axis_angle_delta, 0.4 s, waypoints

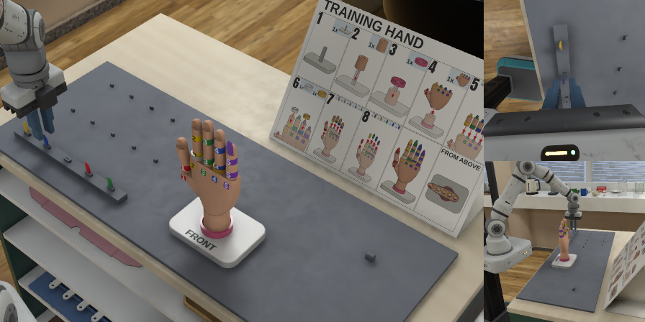R 367 428 949, 0 0 -100, 98 22 0, 16. Camera -10 -684 1906, 44 58 -68, 79 -61 0

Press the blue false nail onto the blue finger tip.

position: 0.0 0.0 -1.5; rotation: 0.71 -0.70 0.03 0.1
